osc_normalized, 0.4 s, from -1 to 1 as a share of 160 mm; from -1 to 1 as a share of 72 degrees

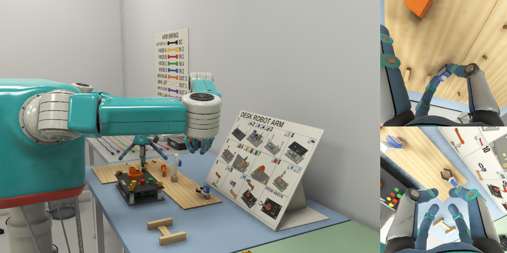R 498 -172 160, 0 5 -100, -15 -99 -5, 29, tips 0 -21 123, 21 0 123, 0 21 123, -21 0 123. L 492 231 24, 0 0 -100, -53 -84 0, 21, tips 0 17 123, 96 0 109, 0 -17 124, -96 0 108. Base. Camera -148 -1095 450, 54 82 -19, 83 -55 -1

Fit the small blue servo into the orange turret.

[0.009, -0.005, 0.001, 0.000, 0.000, 0.000, 0.54, 0.000, 0.000, 0.000, 0.000, 0.000, 0.000, 0.000, 0.000, 0.000, 0.000, 0.000, 0.000, 0.000, 0.000, 0.000, 0.000, 0.000, 0.000, 0.96, 0.000, -0.079, -0.054, -0.030, 0.000, 0.024, 0.000, 0.123, -0.082, 0.031, 0.000, 0.025, 0.000, 0.000, 0.000]
